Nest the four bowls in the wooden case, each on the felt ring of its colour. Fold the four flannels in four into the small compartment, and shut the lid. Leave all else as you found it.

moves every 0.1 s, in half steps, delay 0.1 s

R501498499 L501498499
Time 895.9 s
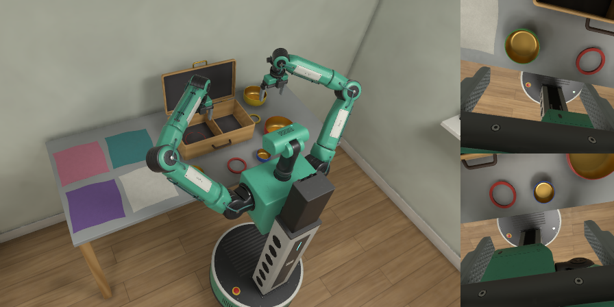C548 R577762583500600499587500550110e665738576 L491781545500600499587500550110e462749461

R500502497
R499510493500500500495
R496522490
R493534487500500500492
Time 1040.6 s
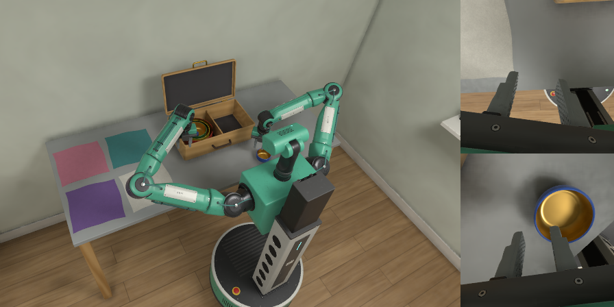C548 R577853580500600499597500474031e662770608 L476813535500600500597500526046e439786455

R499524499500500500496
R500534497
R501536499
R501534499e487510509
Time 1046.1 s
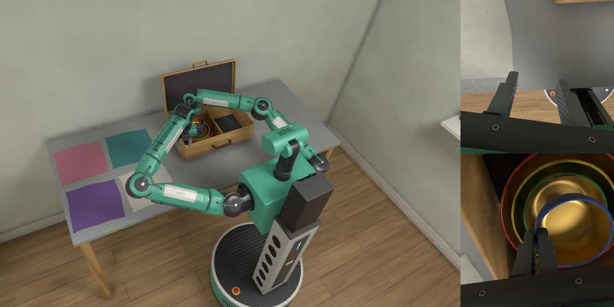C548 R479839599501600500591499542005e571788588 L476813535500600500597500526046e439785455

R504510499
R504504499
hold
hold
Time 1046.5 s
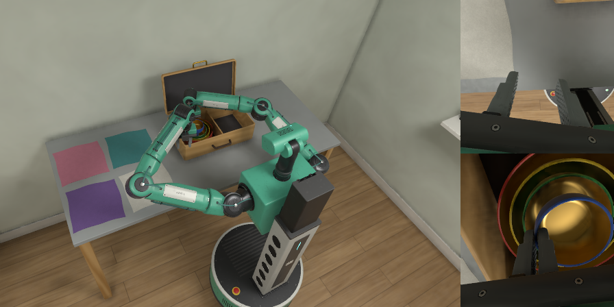C548 R479842599501600500591499542004e571789588 L476813535500600500597500526046e439785455

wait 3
R506496500
hold
hold
R504496499
hold
hold
R503498500
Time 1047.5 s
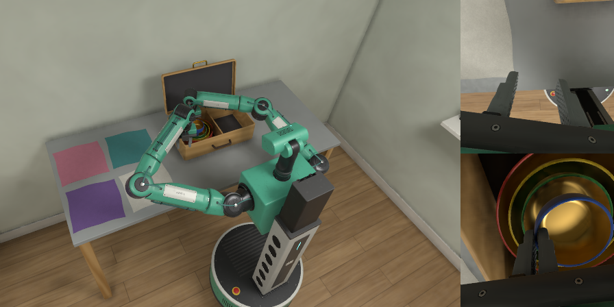C548 R479842599501600500591499542004e572788588 L476813535500600500597500526046e439785455

R503502500
R503506500501500499500
R503510500
R503512500500500497500
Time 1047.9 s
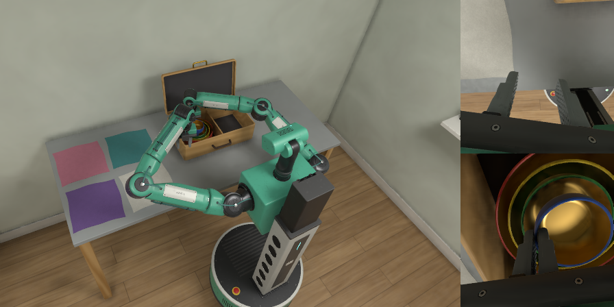C548 R479844599501600500591498542004e571789588 L476813535500600500597500526046e439785455

R504510502
R503506500501500499500
R503502500
R503500497
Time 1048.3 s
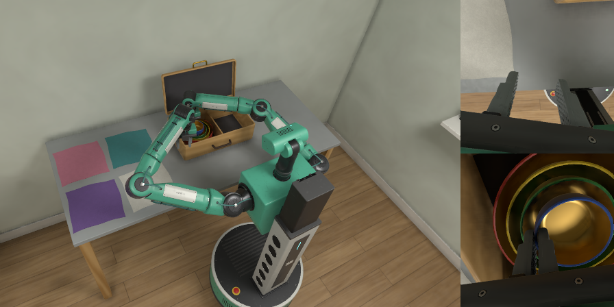C548 R479846600503600501591497542004e570791588 L476813535500600500597500526046e439785455

hold
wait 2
R503498500
R503500500
R504502499
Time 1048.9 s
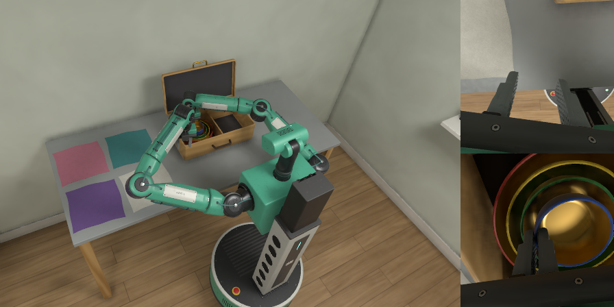C548 R479846600503600501591497542004e570791588 L476813535500600500597500526046e439785455

R504504499
R504504499
R504504499
R504504499
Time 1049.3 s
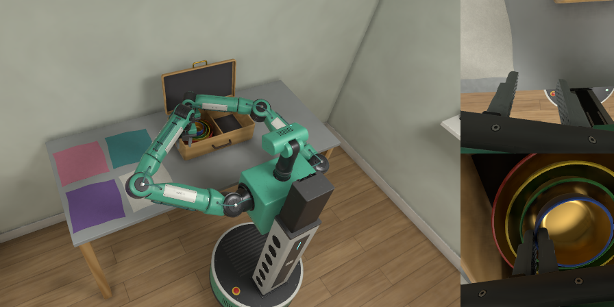C548 R479847600503600501591497542004e570791589 L476813535500600500597500526046e439785455

R503504500
R503504500
R503504497
R503504497
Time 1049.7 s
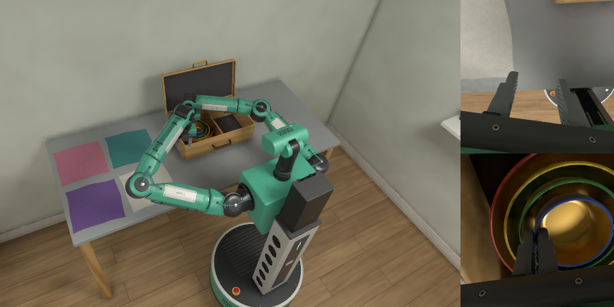C548 R479849600503600501591497542004e570792589 L476813535500600500597500526046e439785455

R503504500
R503504500e495502494
R504504499
R504496499
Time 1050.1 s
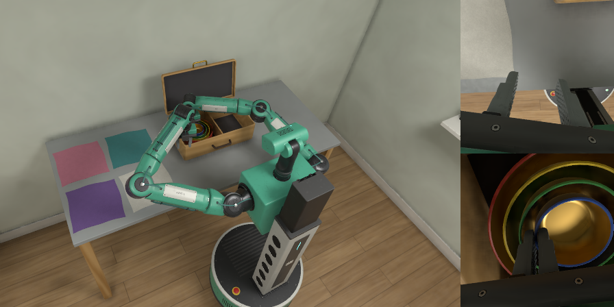C548 R479851600503600501591497542005e570792589 L476813535500600500597500526046e439785455

hold
hold
hold
hold
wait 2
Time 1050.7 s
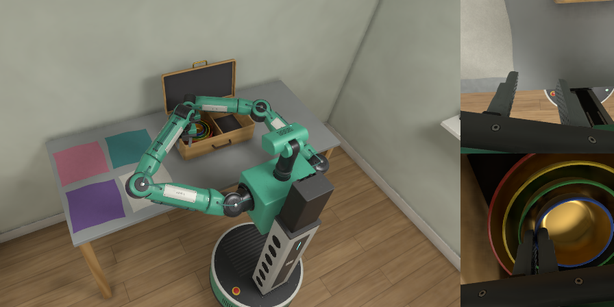C548 R479851600503600501591497542005e570792589 L476813535500600500597500526046e439785455

R501500499500500500510
R501500499500500500505
hold
R504498499
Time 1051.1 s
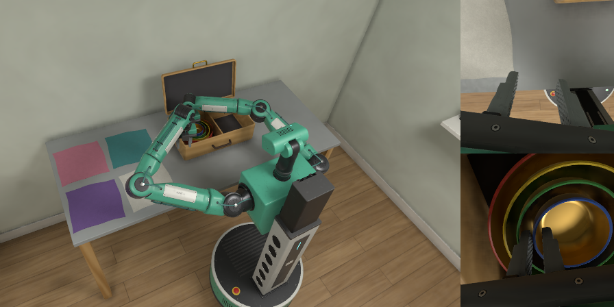C548 R479851600503600501591497542009e570792589 L476813535500600500597500526046e439785455

hold
hold
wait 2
R503494500
R503488500
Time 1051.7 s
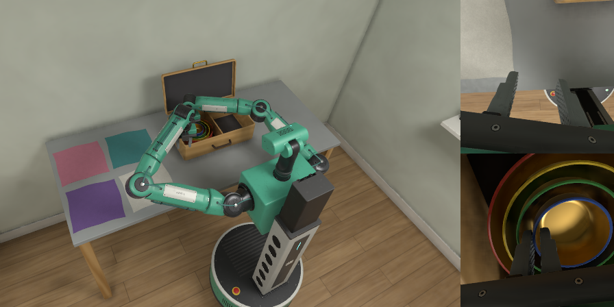C548 R479851600503600501591497542009e570792589 L476813535500600500597500526046e439785455

R503480497
R503472497
R504464499
R504458499
